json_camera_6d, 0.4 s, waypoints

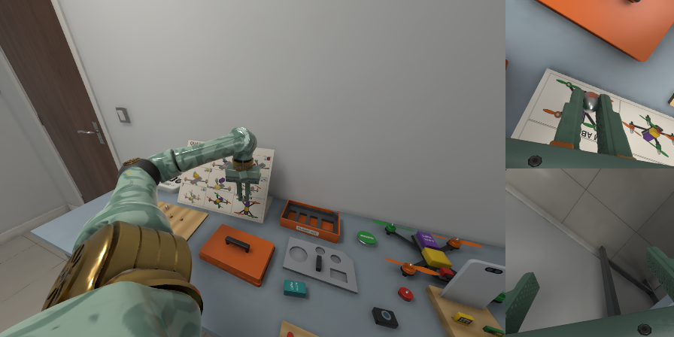R 439 448 -86, 0 90 44, -50 -38 78, 110. L -32 104 609, 0 90 44, -99 -7 14, 15. Base. Head 60 26. Camera 501, 0 -90 -44
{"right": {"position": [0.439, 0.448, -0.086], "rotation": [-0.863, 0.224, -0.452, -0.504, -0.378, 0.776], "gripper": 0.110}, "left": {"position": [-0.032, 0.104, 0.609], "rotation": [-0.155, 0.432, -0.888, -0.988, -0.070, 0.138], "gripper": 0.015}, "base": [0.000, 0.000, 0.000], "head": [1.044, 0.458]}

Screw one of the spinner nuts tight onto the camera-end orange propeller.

{"right": {"position": [0.439, 0.449, -0.087], "rotation": [-0.863, 0.224, -0.452, -0.504, -0.378, 0.776], "gripper": 0.110}, "left": {"position": [-0.032, 0.104, 0.608], "rotation": [-0.155, 0.434, -0.888, -0.988, -0.071, 0.138], "gripper": 0.000}, "base": [0.046, -0.034, -0.237], "head": [1.043, 0.458]}
